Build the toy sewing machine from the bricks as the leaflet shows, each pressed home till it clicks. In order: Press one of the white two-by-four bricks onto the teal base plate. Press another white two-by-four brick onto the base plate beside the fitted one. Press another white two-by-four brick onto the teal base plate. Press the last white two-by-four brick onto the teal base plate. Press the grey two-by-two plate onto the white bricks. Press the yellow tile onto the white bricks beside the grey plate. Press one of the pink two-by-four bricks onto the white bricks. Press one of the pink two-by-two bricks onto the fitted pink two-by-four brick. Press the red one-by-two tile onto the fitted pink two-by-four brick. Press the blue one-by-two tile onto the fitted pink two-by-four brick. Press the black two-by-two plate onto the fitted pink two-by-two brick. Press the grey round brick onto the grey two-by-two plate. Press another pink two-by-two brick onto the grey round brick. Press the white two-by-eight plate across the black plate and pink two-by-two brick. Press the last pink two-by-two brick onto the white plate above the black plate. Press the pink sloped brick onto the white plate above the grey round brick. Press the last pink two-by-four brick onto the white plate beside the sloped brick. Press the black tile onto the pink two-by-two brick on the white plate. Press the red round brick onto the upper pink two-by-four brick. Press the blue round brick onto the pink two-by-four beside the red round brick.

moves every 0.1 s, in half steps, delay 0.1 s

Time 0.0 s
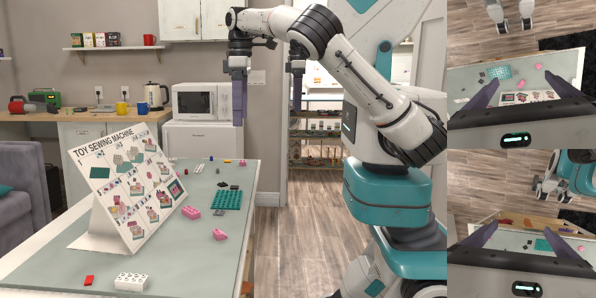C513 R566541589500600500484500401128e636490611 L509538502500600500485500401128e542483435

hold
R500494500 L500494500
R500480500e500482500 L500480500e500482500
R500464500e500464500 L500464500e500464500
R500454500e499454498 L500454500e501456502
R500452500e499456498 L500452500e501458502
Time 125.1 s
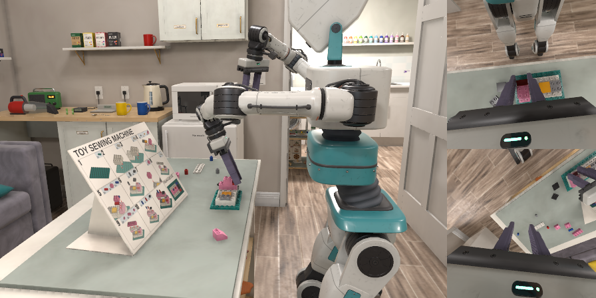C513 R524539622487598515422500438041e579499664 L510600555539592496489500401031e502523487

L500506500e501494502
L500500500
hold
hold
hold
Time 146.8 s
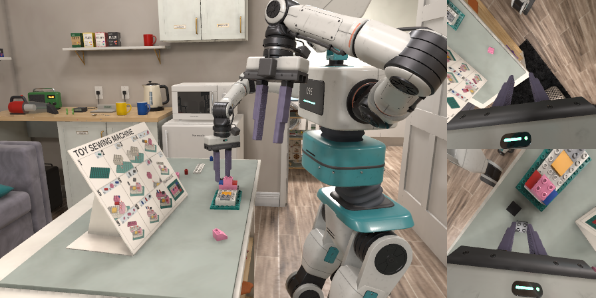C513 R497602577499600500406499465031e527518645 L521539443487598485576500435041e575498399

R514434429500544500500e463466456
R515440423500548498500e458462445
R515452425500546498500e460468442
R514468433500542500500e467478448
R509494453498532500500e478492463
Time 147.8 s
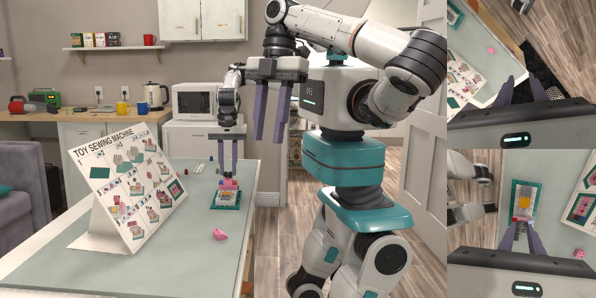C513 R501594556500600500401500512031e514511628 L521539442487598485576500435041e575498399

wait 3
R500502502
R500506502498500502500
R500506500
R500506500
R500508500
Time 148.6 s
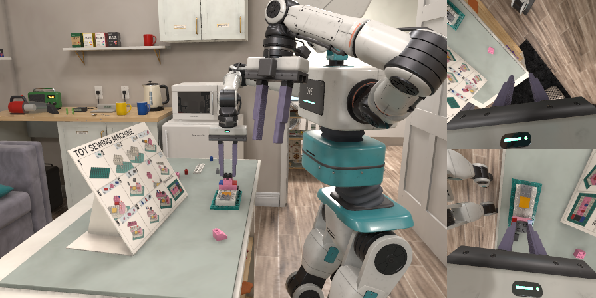C513 R501595556499600499401499512031e515511629 L521539443487598485576500435041e575498399

R500512500
R500514500
R500518500
hold
hold
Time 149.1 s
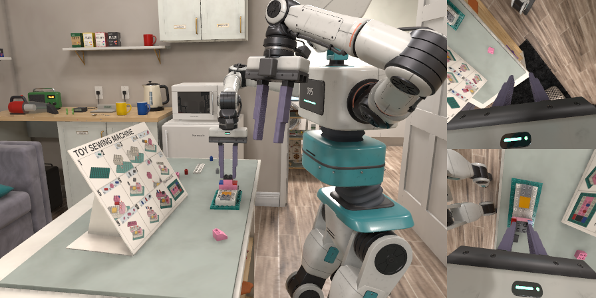C513 R501596556499600499401499512031e514512629 L521539442487598485576501435041e575498399

R500506500
R500502500
hold
R500500500
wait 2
R500500500500500500510
hold
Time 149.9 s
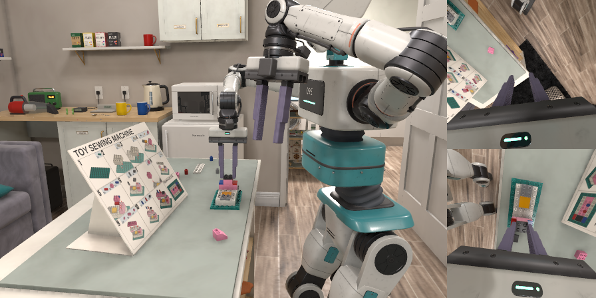C513 R501596556499600499401499512031e515512629 L521539442487598485576500435041e575498399

hold
hold
hold
hold
R498488502500498500491
R498466504498494500500
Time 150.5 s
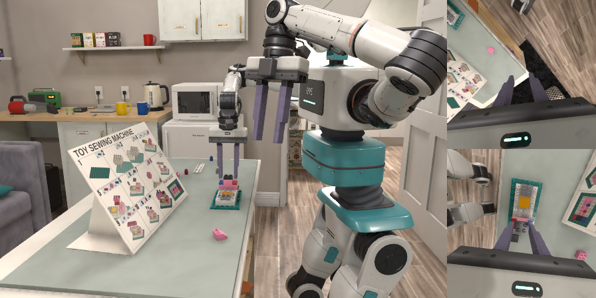C513 R501595556499600499401499511041e515512629 L521539442487598485576500435041e575498399

R496460526496484500500
R490476565494472498500
R484494593490462499500
R482510603488456499500
R485520605490450497500e581522575
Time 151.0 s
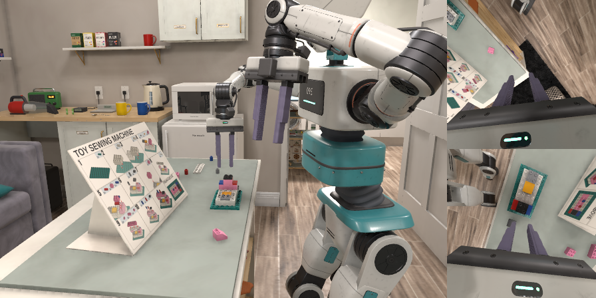C513 R498591574500600491401499484032e530515647 L521539443487598485576501435041e575498399

R484524603490446495500
R484526603490444495500
R487528605490442495500
R486528601490440493500
R488526595489440491500
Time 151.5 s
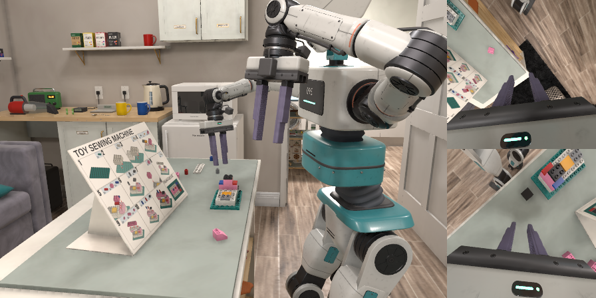C513 R494598603513598483423499437032e545520658 L521539443487598485576501435041e575498399

R491524585491440489500
R494520570493442488500
R495514550495446490500
R498508530497450490500e465496478
R501504518497452490500e465496478
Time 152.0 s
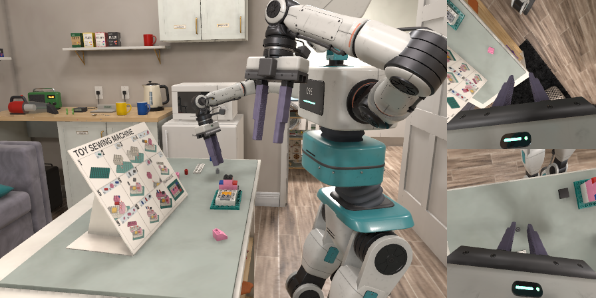C513 R493602619531594487464500407032e539522655 L521539443487598485576500435041e575498399

R503500512497452490500e467498478
R503500508499462492500e475496482
Re487496491
R500500500
R502500500500500500500
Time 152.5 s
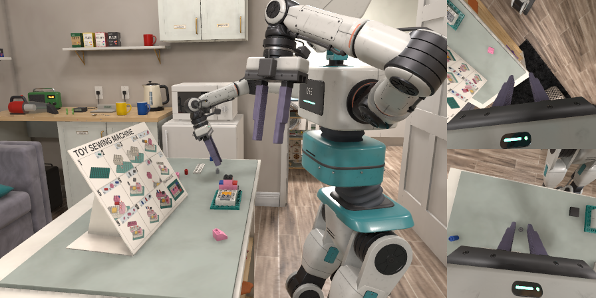C513 R493602621539592496489500401032e534521652 L521539442487598485576500435041e575498399

hold
hold
hold
R500522500
R500540498
R502536500
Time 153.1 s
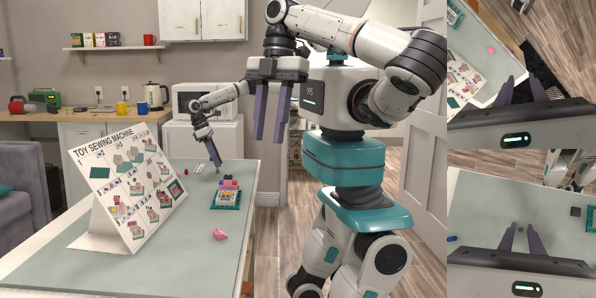C513 R493608621539592495489500401032e534523651 L521539442487598485576500435041e575498399

R500522500
R500512500
R500508498
hold
hold
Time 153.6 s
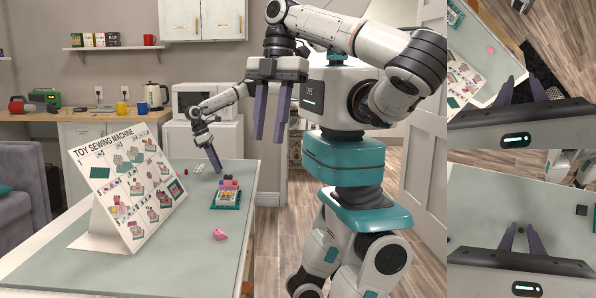C513 R493610621539592495489500401032e533524651 L521539442487598485576500435041e575498399

R500498500500500500468
hold
R498500500
hold
hold
hold
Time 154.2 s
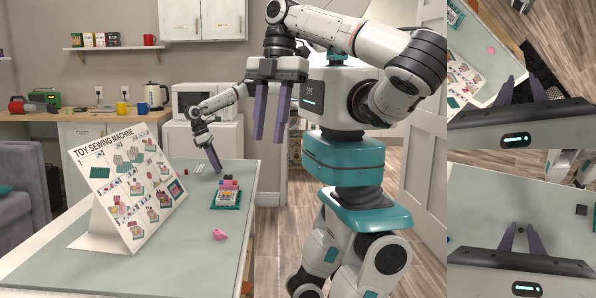C513 R493610621539592495489500401025e533524651 L521539442487598485576500435041e575498399

hold
hold
hold
hold
R502476498
R501452492
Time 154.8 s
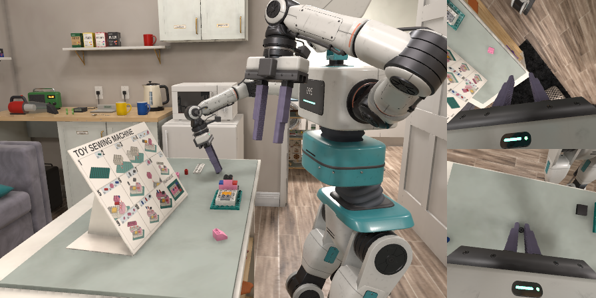C513 R493608621539592495489500401015e533523651 L521539442487598485576500435041e575498399

R504434470
R507430445
R507438423
R510452407
R512466399e464482468
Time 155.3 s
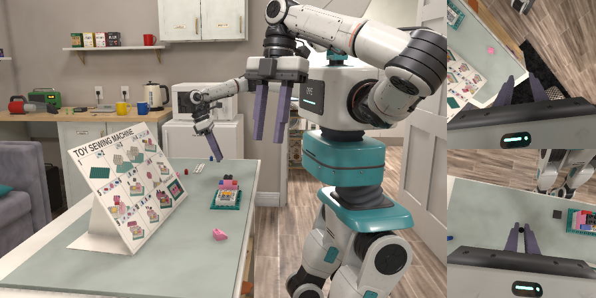C513 R495591602538592496489500401015e531519649 L521539442487598485576500435041e575498399

R512476397e462480462
R511484395
R511490393
R511494391
R511500393
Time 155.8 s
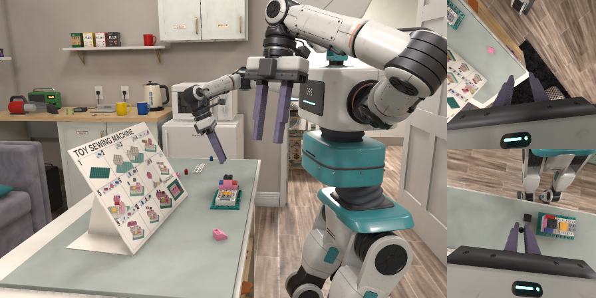C513 R499588573539592496489500401015e519516636 L521539442487598485576500435041e575498399

R511504393e458494437
R511508393
R511512395
R512516397
R508522405
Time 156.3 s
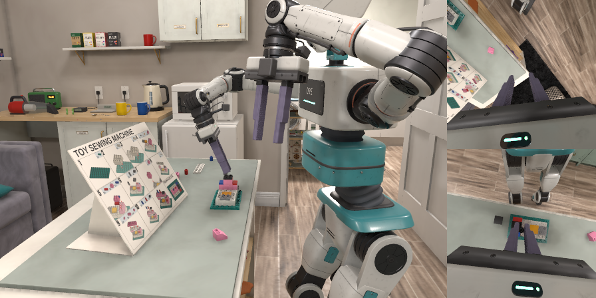C513 R501590547539592496489500401015e508516616 L521539442487598485576500435041e575498399

R507528419
R505534446e487514455
R502536472e494510476
R501528490
R500516498
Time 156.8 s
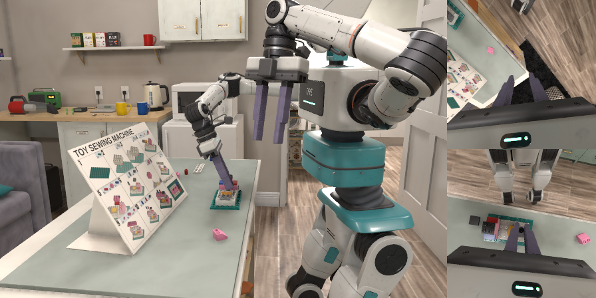C513 R503599534539592495489500401015e504520605 L521539442487598485576500435041e575499399

R500508500
hold
hold
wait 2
R500504500
R500508500
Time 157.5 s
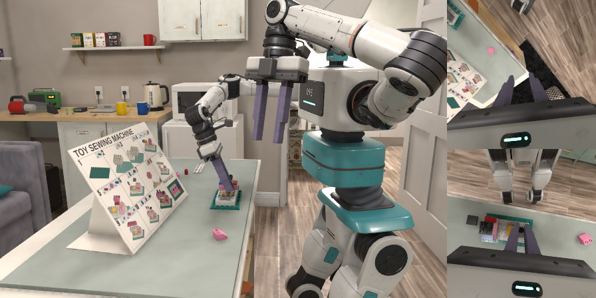C513 R503600534539592495489500401015e504521605 L521539442487598485576500435041e575498399

R500508500
R500504500
R500506500
R500508500
R500510500
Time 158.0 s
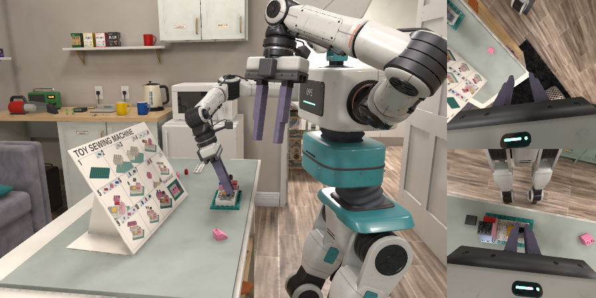C513 R503602534539592495489500401015e504522605 L521539442487598485576500435041e575498399

R500512500
hold
hold
R500506500
R500502500
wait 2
R500502500500500500510
hold
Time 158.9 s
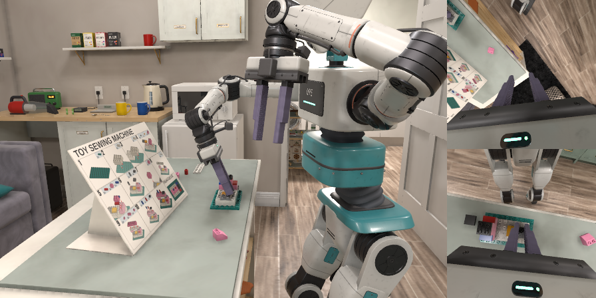C513 R503602534539592495489500401015e504522604 L521539442487598485576500435041e575499399

hold
hold
R500486500
R500462500
R483452513500500502524
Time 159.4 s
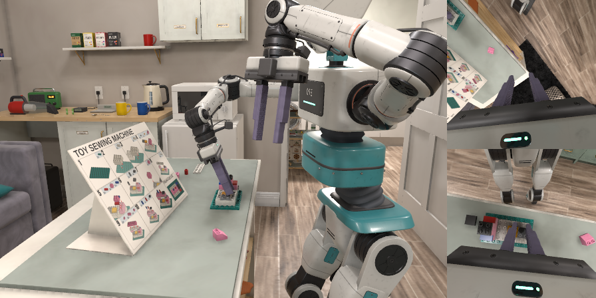C513 R502597534539592496489500401034e504521605 L521539442487598485576500435041e575498399

R452458537500500506500
R432472558501502510500
R427490577501502514500
R427502589503502518500e517488553
R434506594503502520500e522484557
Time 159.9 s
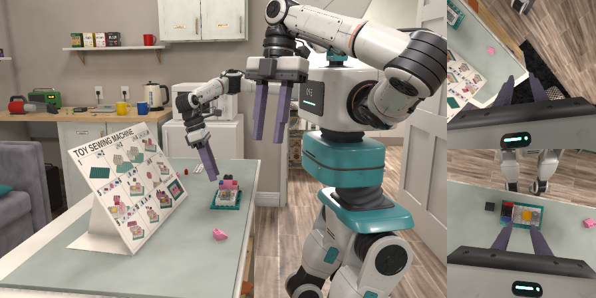C513 R486593551529596496487499401049e508516615 L521539442487598485576501435041e575498399

R438506596503502522500
R442510600503502522500
R440508598503502522500
R438510594505502522500
R429512587505504520500
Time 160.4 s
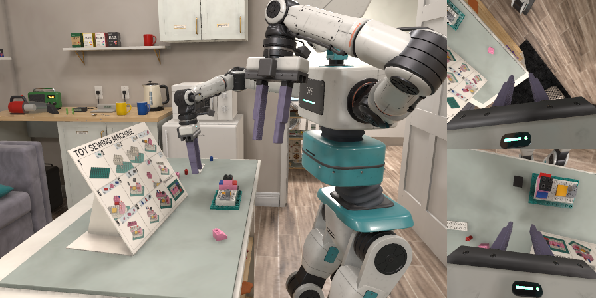C513 R468595579507600499485500401049e515515631 L521539442487598485576501435041e575498399

R419514579503502516500
R412518562503502512500
R408520542
R415522521
R428522507
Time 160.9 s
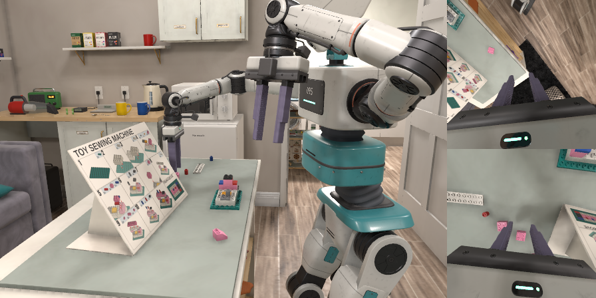C513 R446600592501600500484500401049e512520626 L521539442487598485576500435041e575498399

R448520499
R468514496
R484510495
R492506497
hold
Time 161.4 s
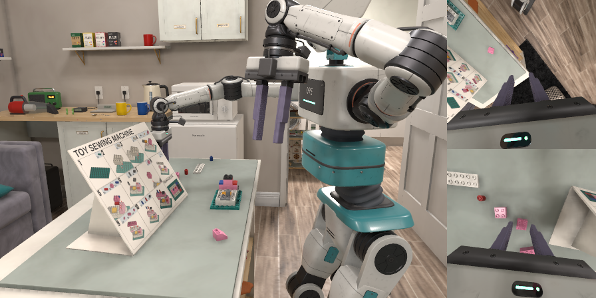C513 R438604592501600500484500401049e508524617 L521539442487598485576500435041e575498399

R500502498
hold
hold
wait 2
R500520500
R500538500500498502500
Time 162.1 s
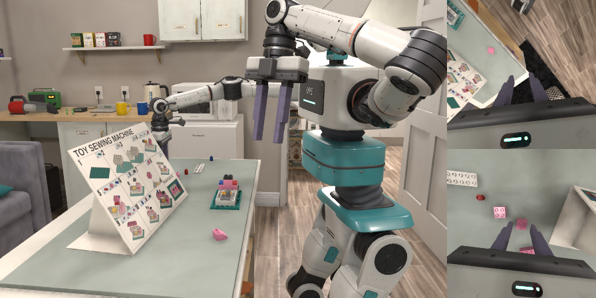C513 R438605592500600500484500401049e508524616 L521539442487598485576500435041e575498399

R500538500
R500524500500500500500
R500512498
R500506498
R500502500
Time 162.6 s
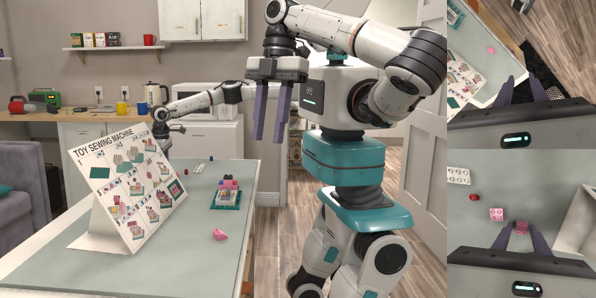C513 R438611592500600500485500401049e507528616 L521539442487598485576500435041e575498399

hold
R500498500500500500460
R500498500500500500460
R500500500500500500460
hold
hold
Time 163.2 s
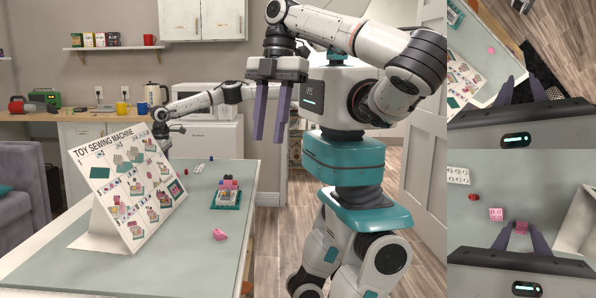C513 R438612592500600500485500401049e508528616 L521539442487598485576500435041e575498399

hold
R500500500500500500467
hold
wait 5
R510484507
R527468514e515468543
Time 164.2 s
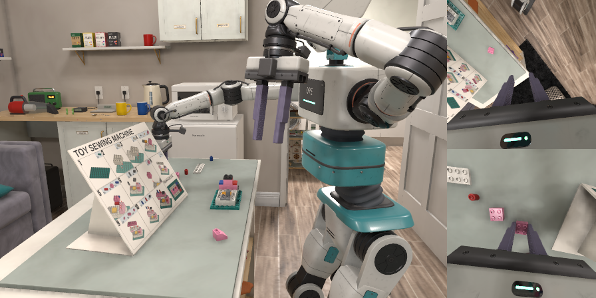C513 R439611592500600500485500401031e508527617 L521539442487598485576500435041e575498399

R557460510
R582460499
R593460480500498498500
R596464464
R593468450
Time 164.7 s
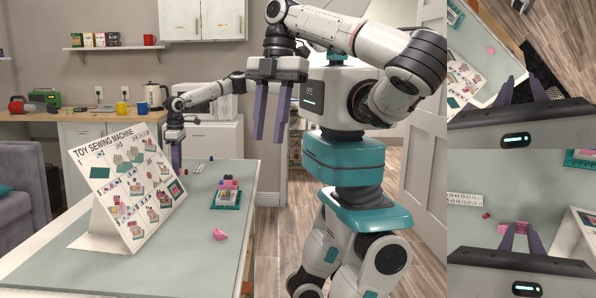C513 R457601591499600500485500401031e518517635 L521539443487598485576500435041e575498399

R590472440
R586474432498498498500
R582476429e498478492
R577478423500498498500
R575482419
